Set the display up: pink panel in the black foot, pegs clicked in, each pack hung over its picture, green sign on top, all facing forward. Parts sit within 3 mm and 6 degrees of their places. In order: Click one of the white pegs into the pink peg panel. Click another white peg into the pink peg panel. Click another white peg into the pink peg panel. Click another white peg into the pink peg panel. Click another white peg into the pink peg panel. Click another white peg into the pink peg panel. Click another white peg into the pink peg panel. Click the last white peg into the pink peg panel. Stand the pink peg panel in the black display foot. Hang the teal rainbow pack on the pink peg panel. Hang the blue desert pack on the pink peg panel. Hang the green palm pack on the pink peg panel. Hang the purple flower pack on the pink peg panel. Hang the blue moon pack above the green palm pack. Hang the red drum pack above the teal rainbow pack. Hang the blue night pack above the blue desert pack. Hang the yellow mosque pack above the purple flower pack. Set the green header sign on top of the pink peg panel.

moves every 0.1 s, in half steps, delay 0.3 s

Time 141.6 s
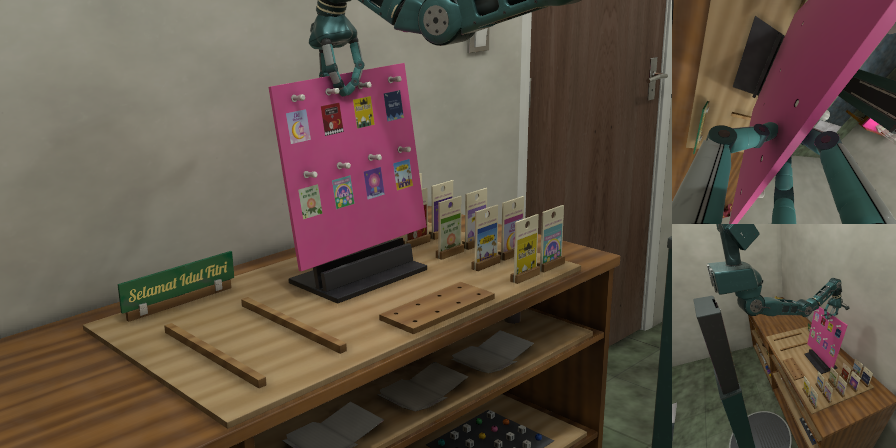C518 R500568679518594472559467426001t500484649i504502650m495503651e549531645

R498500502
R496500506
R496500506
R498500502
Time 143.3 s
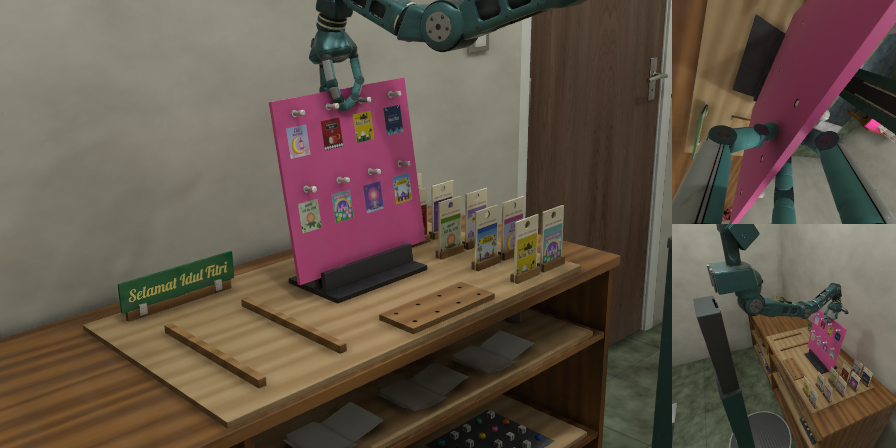C518 R500575680517594471558466426001t500484649i504502650m495503651e550534644

R500510502
R502508500
R502504498
R502502498
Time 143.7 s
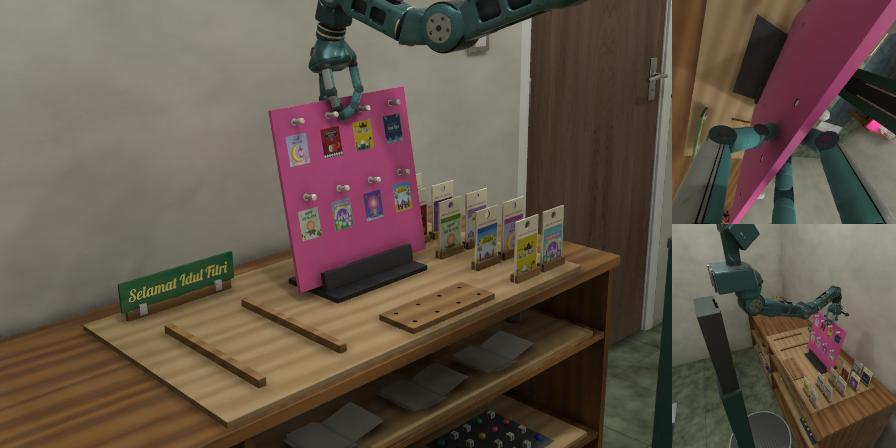C518 R499579681517594471558467426001t500484649i504502650m495503651e550535644

hold
hold
hold
R500500498t500520489i473484476m529483475
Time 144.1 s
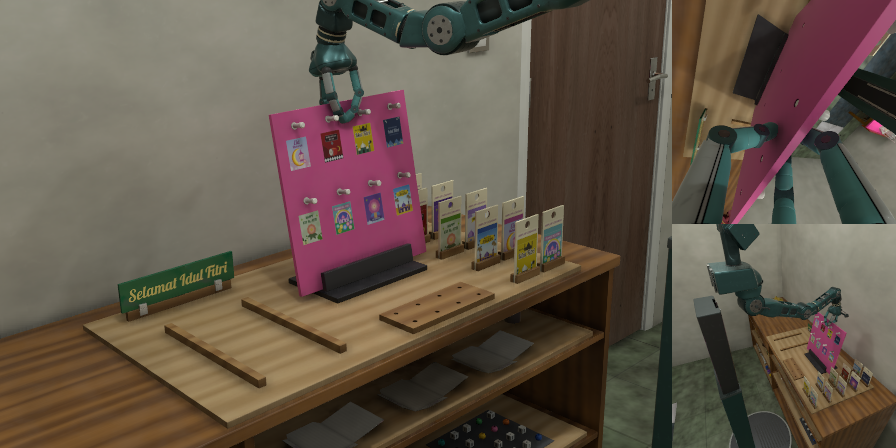C518 R500581681517594471558467426001t500484649i504502650m495503651e551536644

R500500500t500499500i499500500m501500500
Ri501500500m499500500
R500502498500500500500t500499499m499500499
Rt500500499i501500499m500500499
R500502500t500499500i501501499m499501499
Rt500493502i508505501m493504500
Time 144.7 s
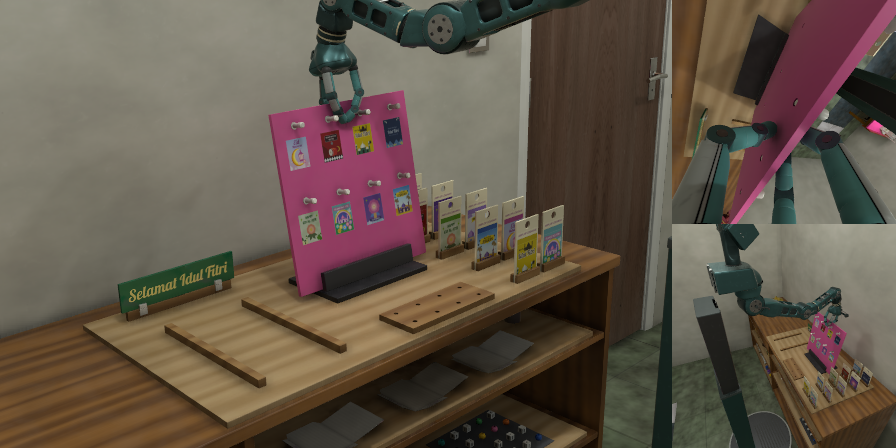C518 R500581681517594471558467426006t500482649i506503651m493504653e551535644

Rt500489503i512507501m489506500
Rt500490503i511506502
Rt500495502
Rt500500501m497502501
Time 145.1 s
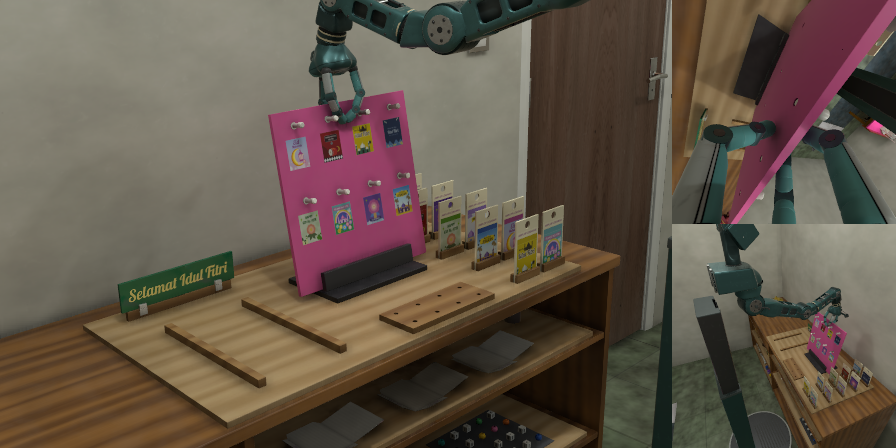C518 R499581681517594471558467426011t500479650i508505651m490506652e551536644

R498500502t500503500m497502501
R496500502t500504500i502501500
R496500504t500504500m497502501
R496500504t500504500i502501500
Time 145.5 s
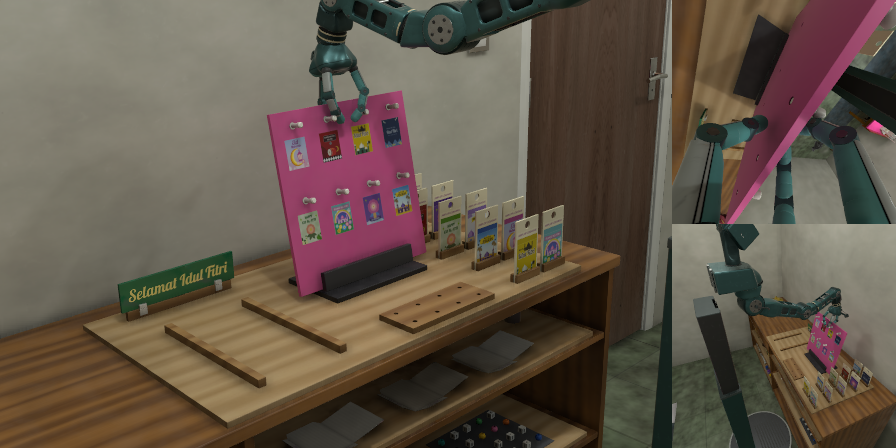C518 R500581681517594471558467426031t500469652i518510652m482510652e551536644

Rt500504500
Ri502501501
hold
hold
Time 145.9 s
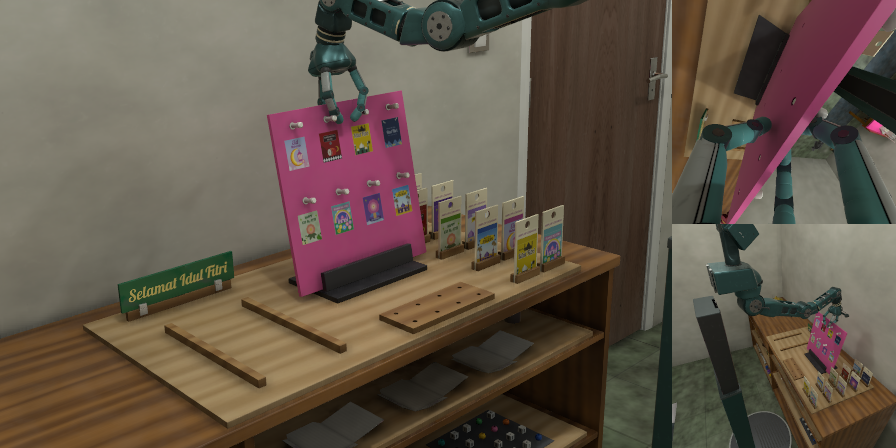C518 R499581681517594471558467426030t500474653i519511652m481511652e550534645

hold
hold
R500502502
R498502502
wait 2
R500502502i500500501
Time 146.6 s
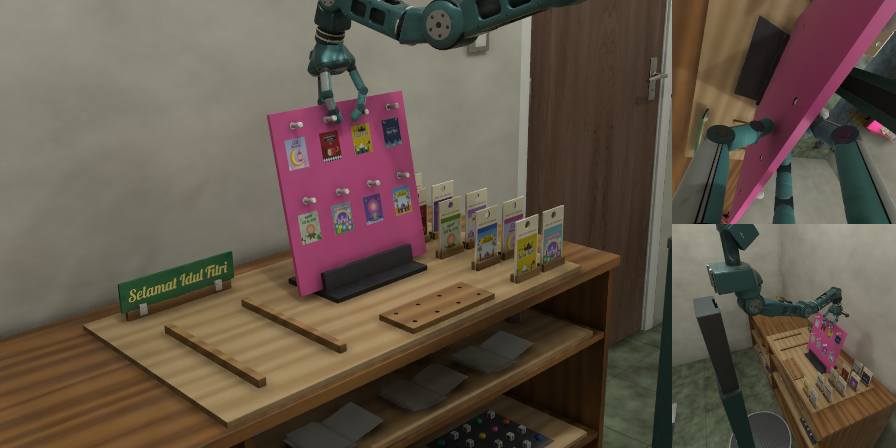C518 R499581682517594471558467426029t500477652i520512653m480512653e550534645

Ri500500501m499500500
R498482504i499500500
R490444510i500500499
R498420518500504502500m501500500
R523422523502512504500
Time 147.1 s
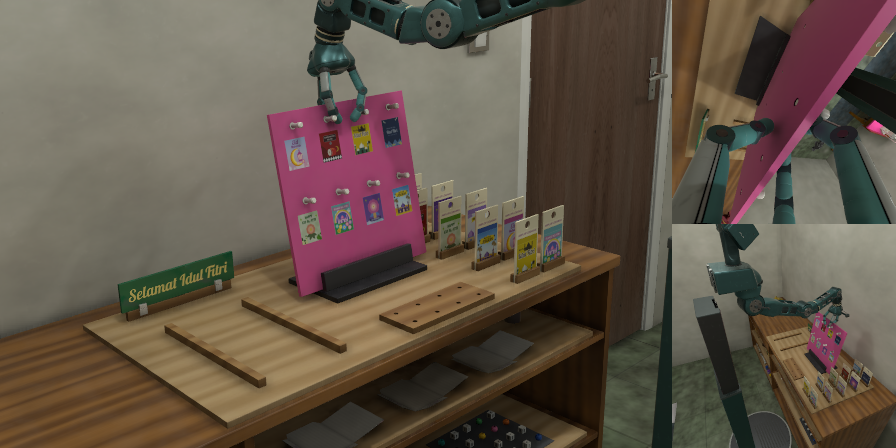C518 R499581682517594471558467426030t500477652i520512653m480512653e550533645

R551448527504522508500
R573474530504530510500
R585494534504534512500
R587500534506536512500
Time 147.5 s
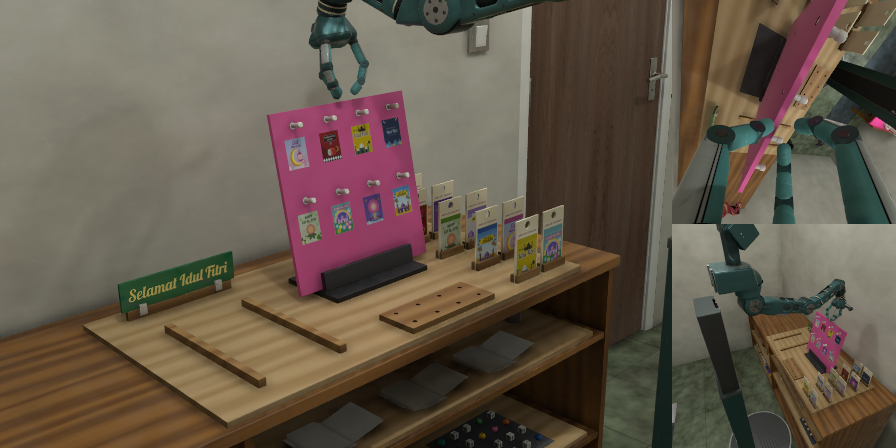C518 R501566686513595472554469422029t500477653i520511652m480512653e550527648

R589506530506536510500
R591514522504536510500
R590530508504532510500
R586552488504528508500
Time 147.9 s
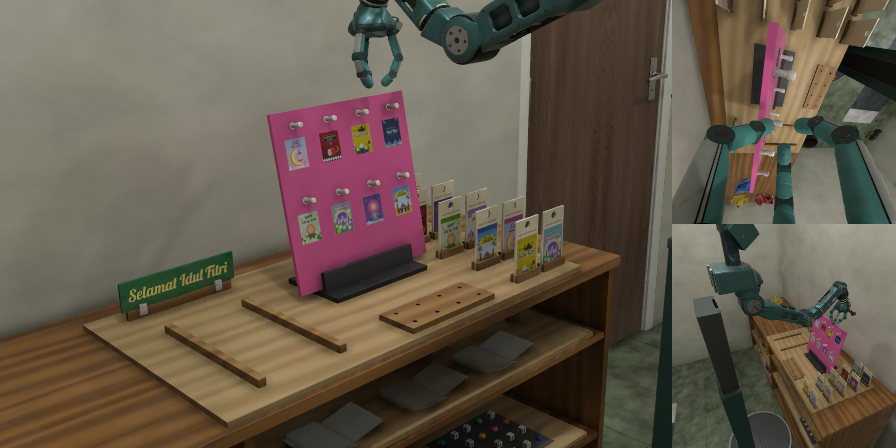C518 R516564692499597474538476411029t500477653i520512652m480512653e560541651

R581568472504524508500
R579572468504520506500
R583570472502518506500
R588568480502518506500
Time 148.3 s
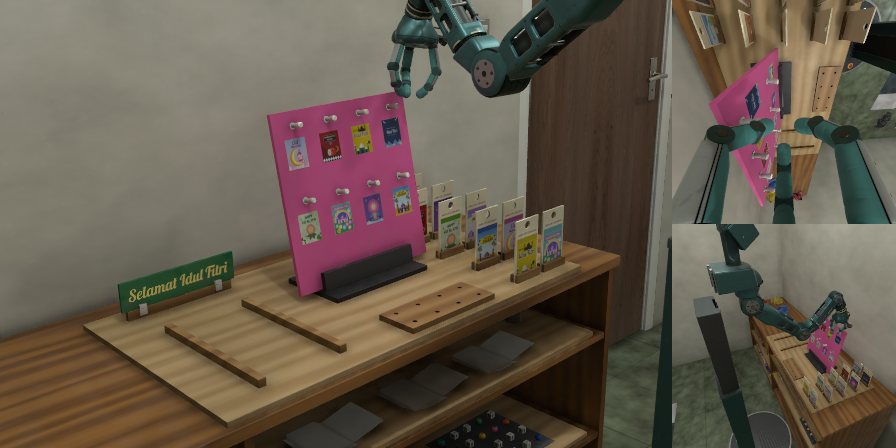C518 R536573693485597480515483403029t500477653i520512652m480512653e574557649

R590566484502518504500
R592564486502520504500
R592562488504520506500
R592562488504518506500
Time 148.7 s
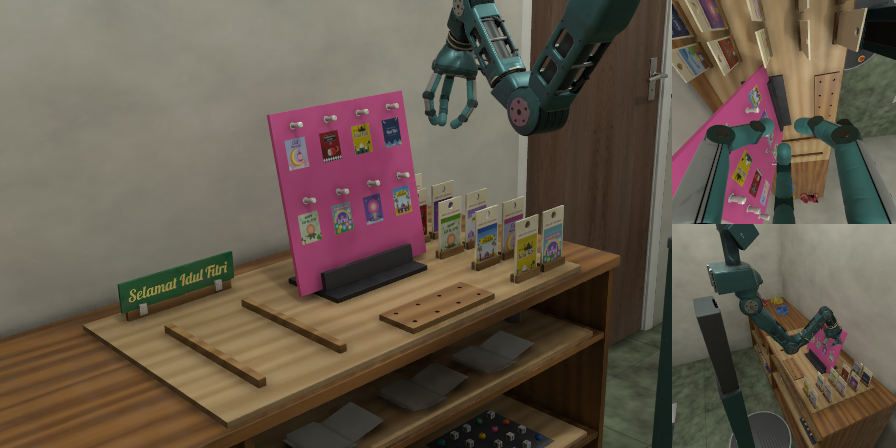C518 R552586688478596485503485401029t500477653i520512652m480512653e589573637

R592564486504518506500
R592564486502518506500
R592564486502520506500
R592562486504520506500
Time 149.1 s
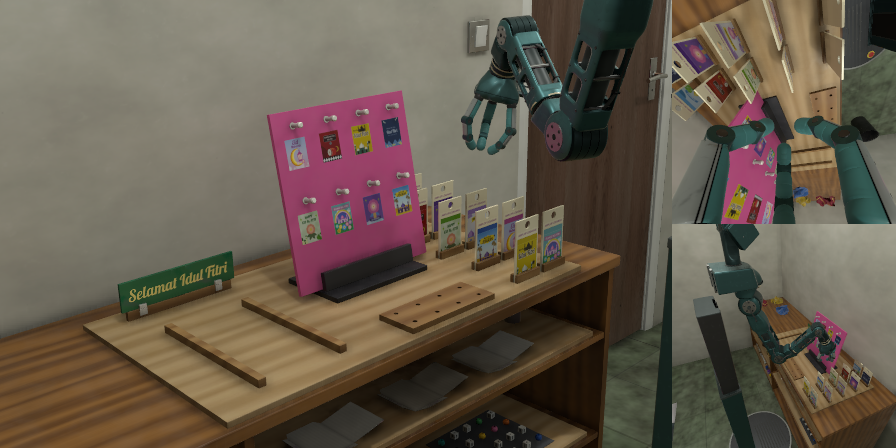C518 R574601684472596492488488401029t500477653i520512652m480512653e603583623

R590564486504518504500
R586566484504518504500
R562562482504514504500
R526556481502508502500
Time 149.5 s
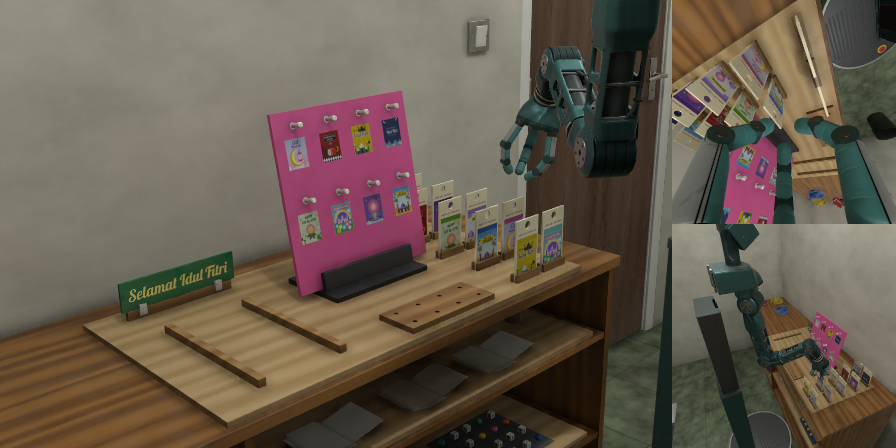C518 R593615681466594498475489404029t500477653i520512652m480512653e611587608

R502540484500504500500
R496518492
R498504498
hold
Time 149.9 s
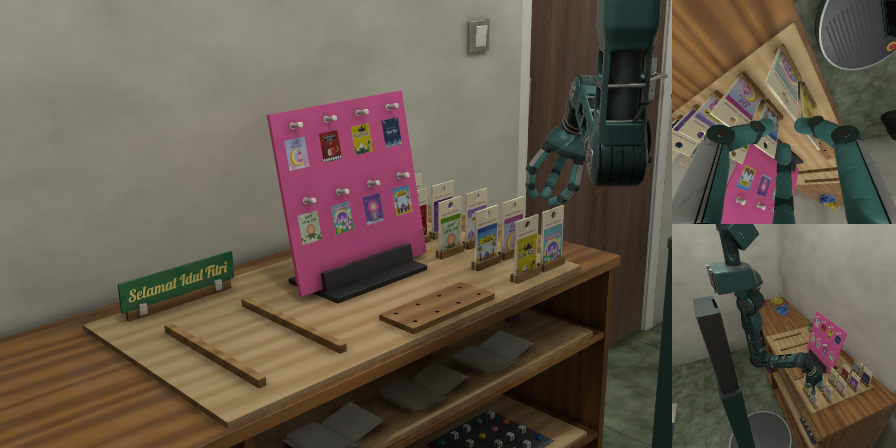C518 R604626678463593503468490406029t500477653i520512652m480512653e613588597

hold
Rt500513500i505503500m508495501
hold
Rt500512500m509495500
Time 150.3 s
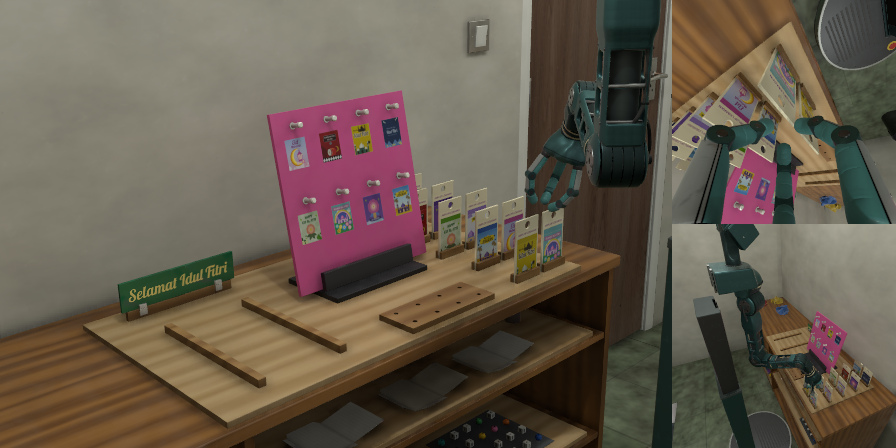C518 R603628677464593503467490406029t500477653i520512652m480512653e613588595

Rm508495498
Rt500502500m506497499
hold
hold
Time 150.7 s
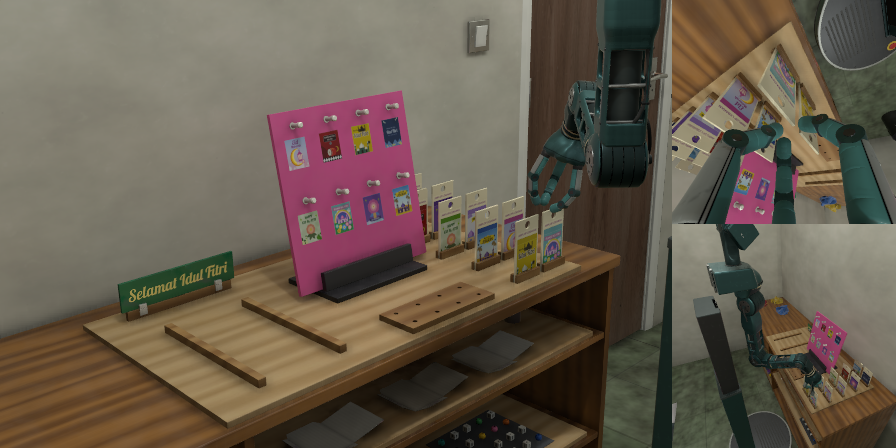C518 R603628677464593503467490406019t500490653i524514652m487507654e613588595

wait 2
R500514500500502500500
R500528502
R502534498
R504528496
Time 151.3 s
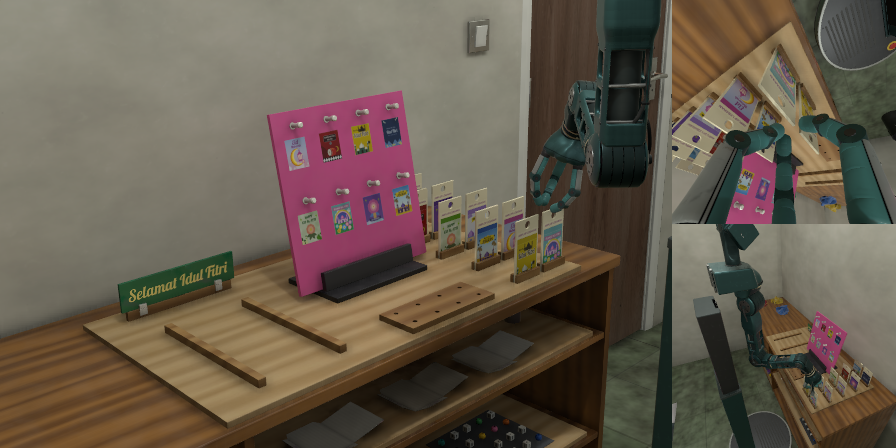C518 R603628677464593503467490406014t500492653i525514652m492505653e613588595

R504516496
hold
hold
hold
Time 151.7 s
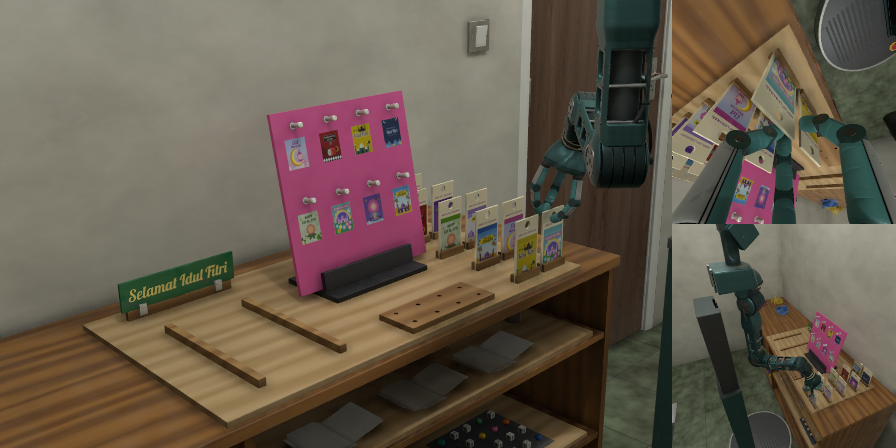C518 R603634677464593503466490406014t500492653i525514652m492505653e612588593

Ri492495502
Ri485491495
Ri484491494
Ri483490491
Ri486492493
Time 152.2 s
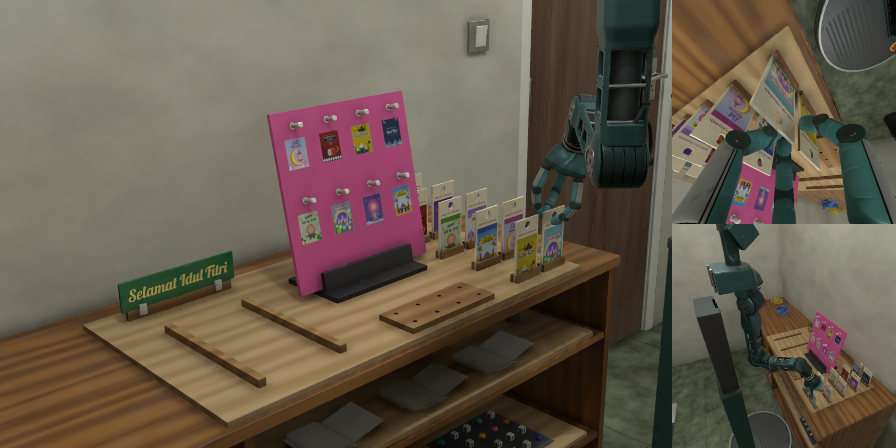C518 R604635677464593503466490406014t500492653i525514652m492505653e612588593

Rt500501499i486492492m501499499
Ri485491490m502499498
Rt500503498m503498497
Rt500504498m504498497
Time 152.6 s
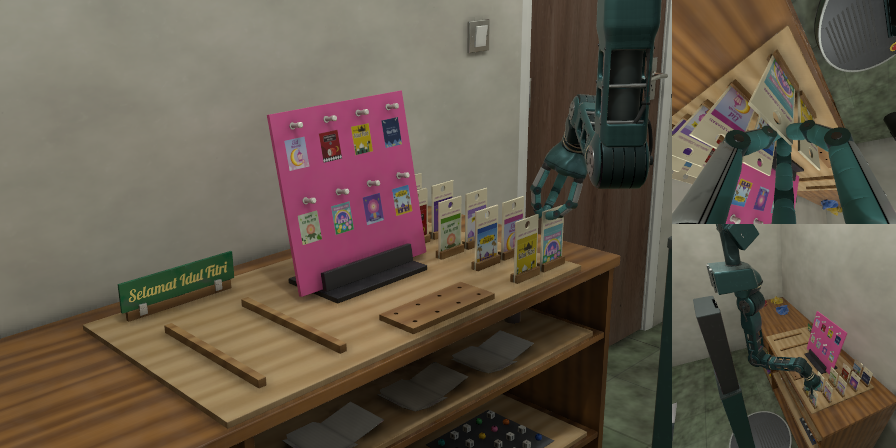C518 R604635677464593503466490406003t500491653i510506649m492505653e612588593

Rt500504497m505497496
Rt500505497m506496497
hold
R498494500
R492464500
R480432501
R454418503502500500500
R430422504
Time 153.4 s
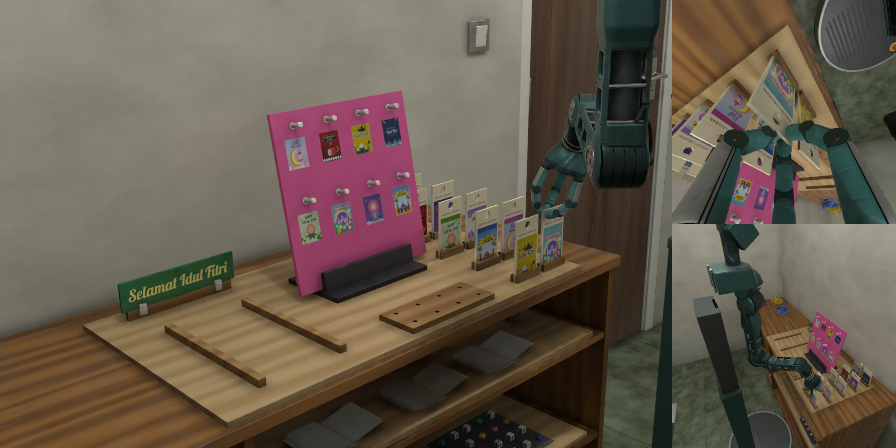C518 R603634677464593503466490406002t500491652i509505648m492505652e612588593

R420426504502500500500
R418428504
R418426504502500502500
R418426504
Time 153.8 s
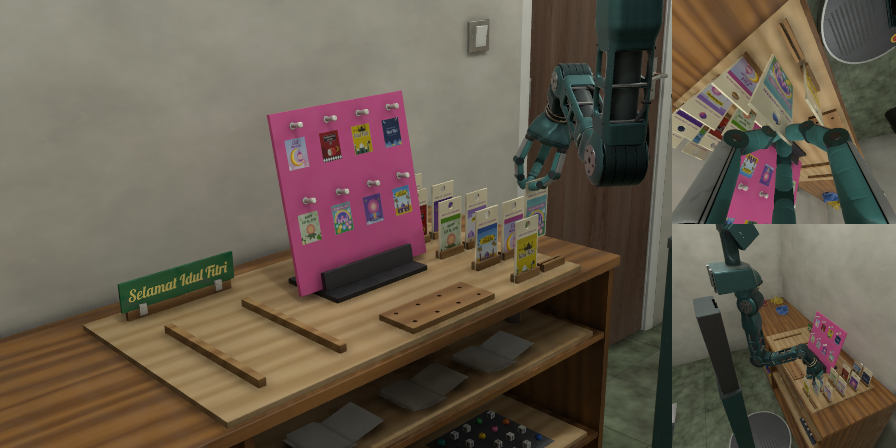C518 R592617677464593504466491406002t500491652i509505648m492505652e613588597

R418426502500498502500
R418426502500498502500
R416430502502498502500
R412436500
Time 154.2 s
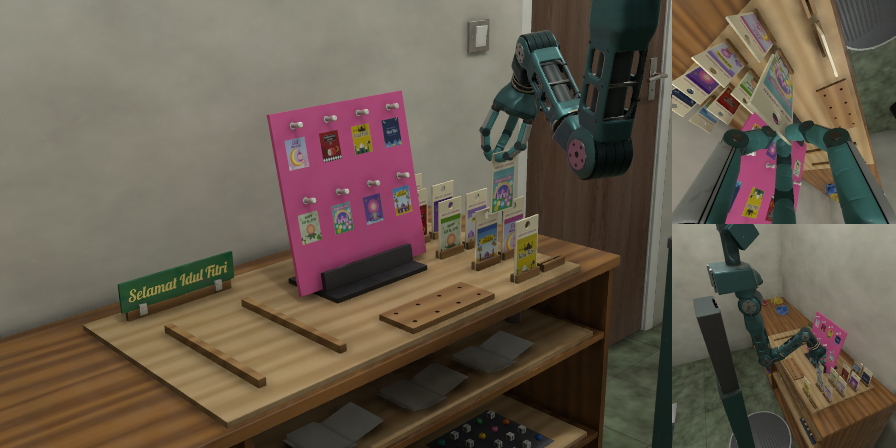C518 R577604678464593506466493406002t500491652i509505648m492505652e609587607

R406454490502500502500
R401476479502500502500
R403506467502498502500
R407530458502498502500
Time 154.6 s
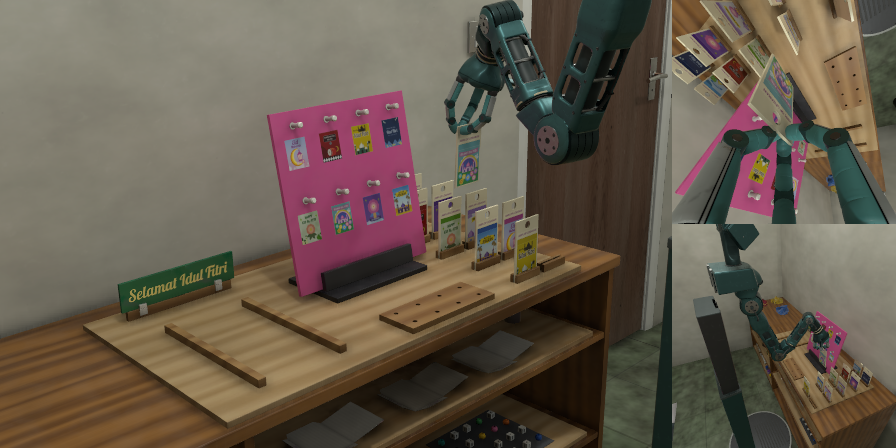C518 R557587679463593507467494406002t500491652i509505648m492505652e598583620

R413546454502500502500
R415552454502500502500
R417554454502500502500
R417556454502498502500
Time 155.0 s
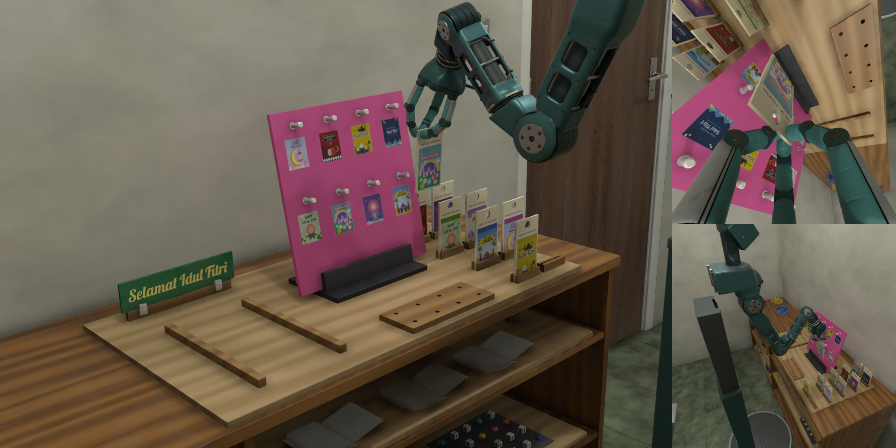C518 R536590671462592508467495406002t500491652i509505648m492505652e588581619

R417554454502498502500
R417554456
R417552466498500498500
R419546480494500494500
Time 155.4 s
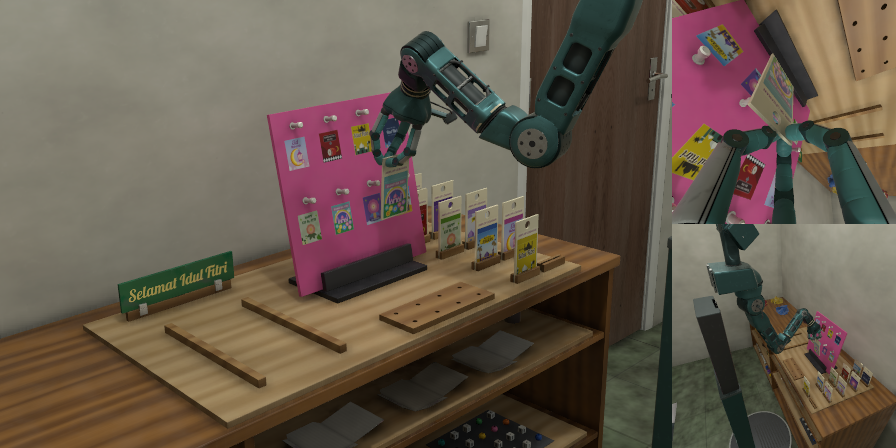C518 R518602662462592510468496405002t500491652i509505648m492505652e585581612

R440530502490500492500
R464514517488500490500
R486504516
R496500506496500498500
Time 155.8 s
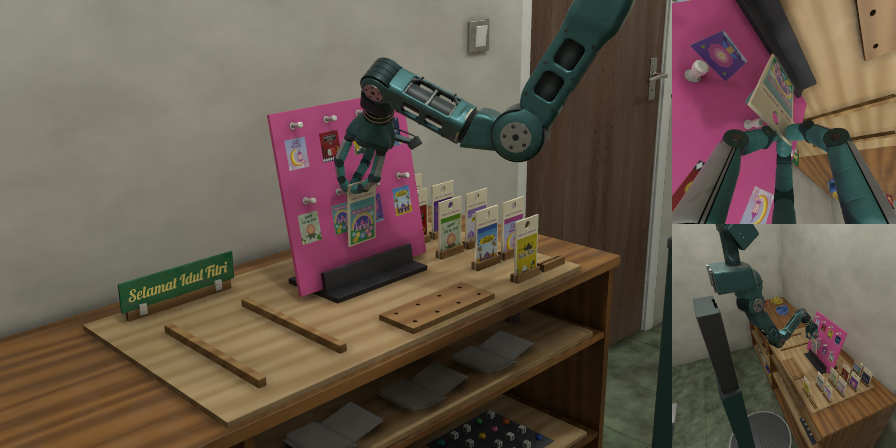C518 R500612656464593507468495405002t500491652i509505648m492505652e575578611

R502498500
hold
R500500500
R498502504498498502500
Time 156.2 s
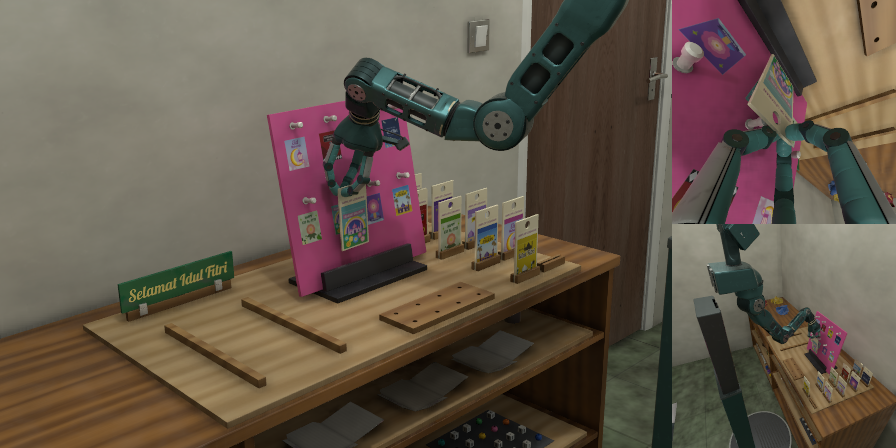C518 R497613658468595502467491406002t500491652i509505648m492505652e569574614

R496502508494498504500
R494502512
R490502512496500498500
R488504512
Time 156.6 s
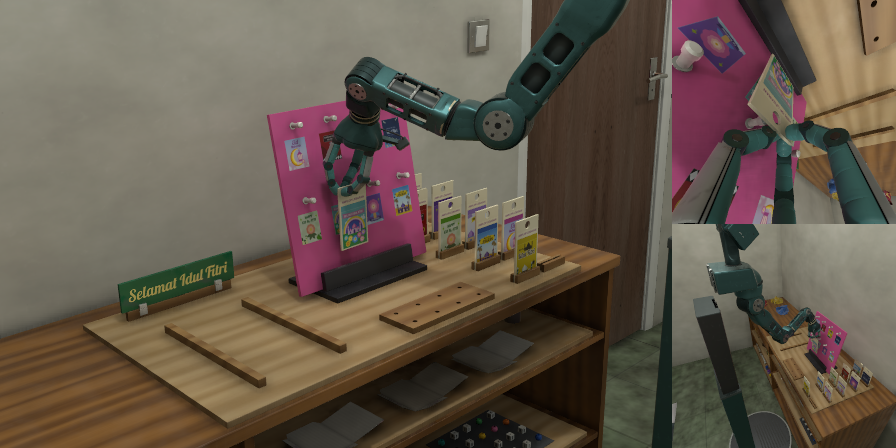C518 R497613659467594501468490406002t500491652i509505648m492505652e569573615

R486504512498500498500
R488504512496500498500
R492504510
hold
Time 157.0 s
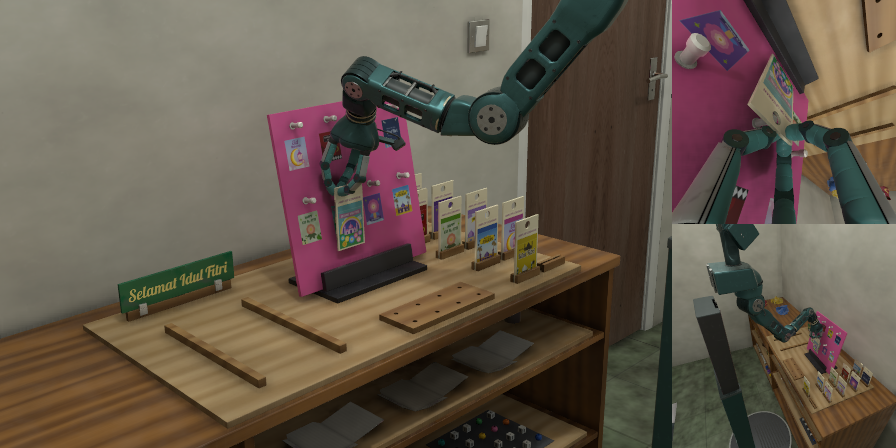C518 R496614661467594499468487406002t500491652i509505648m492505652e567571617

hold
R500500500
R500500500500500498500
R500500500
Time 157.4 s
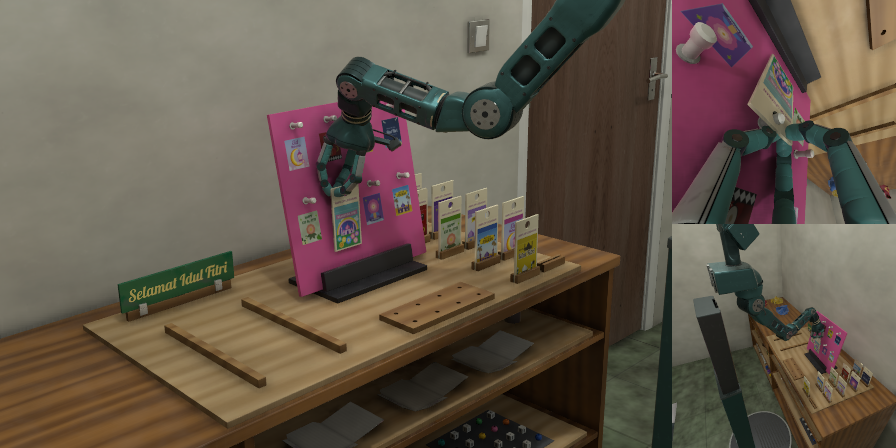C518 R494615663468595497468486406002t500491652i509505648m492505652e565569619

hold
Rt500501501i502501498m501499500
Ri508505499
Rt500502501i508505499m502499500
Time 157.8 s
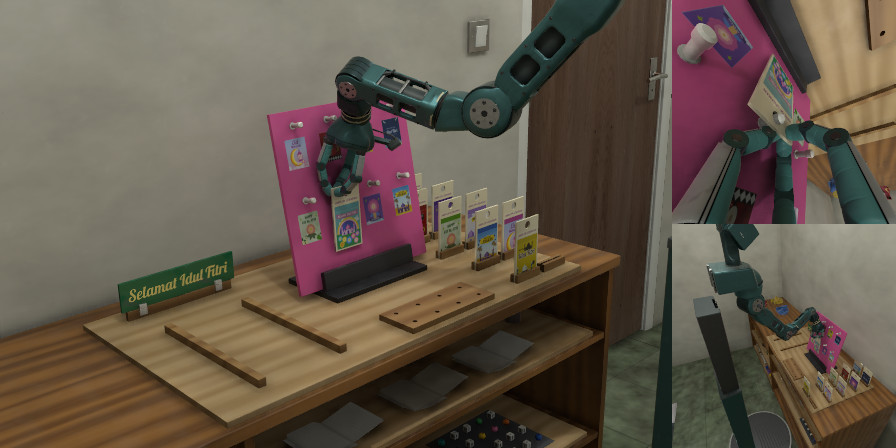C518 R494615663469595497468486406002t500491652i509505648m492505652e565569619

Ri508505498
Rt500501500i511506501
Rt500500499i508505504m501500499
Ri504502504
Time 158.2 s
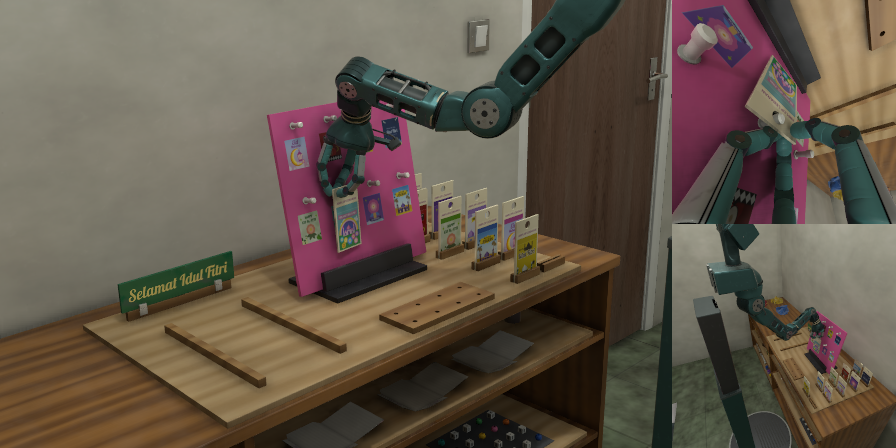C518 R494615663469595497468486406007t500492653i516509647m492504653e565569619

Ri500500504
hold
hold
hold
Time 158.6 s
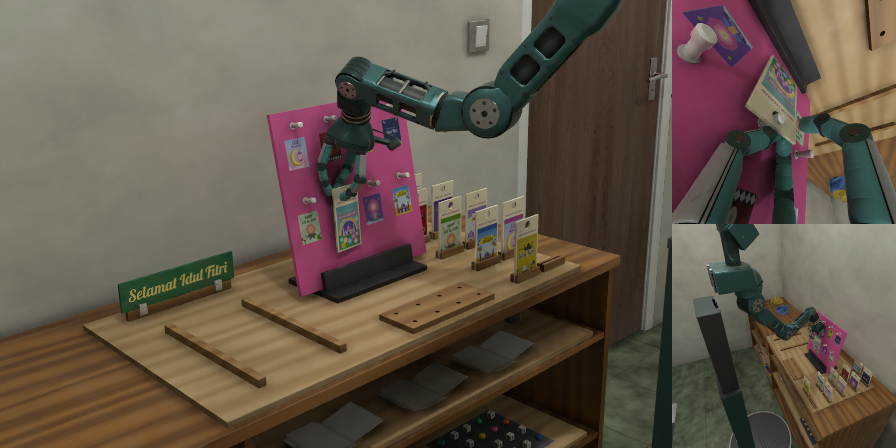C518 R494615663469595497468486406014t500491653i525514650m492504653e565569619

R500496500506504504500
R498492500510508508500
R498490498512512510500
R500486500514512510500
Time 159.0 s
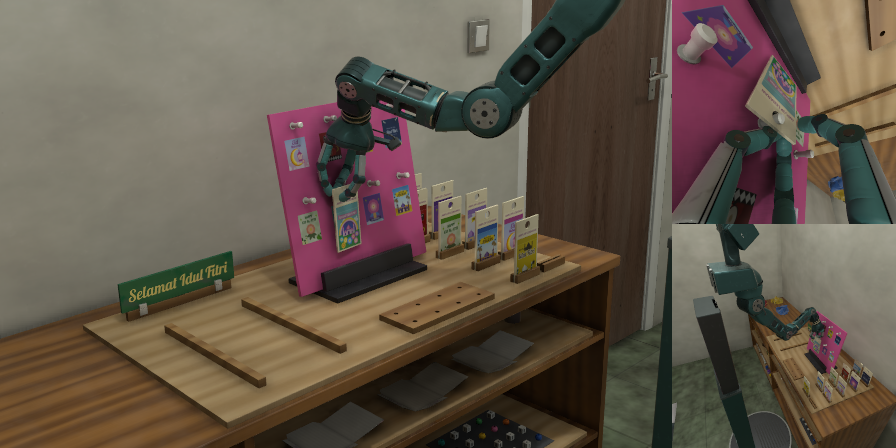C518 R494615663469595497468486406013t500491653i524514652m492504653e565569619

R502480498514510512500
R506476496514508512500
R522480483510506508500
R537492473504502504500
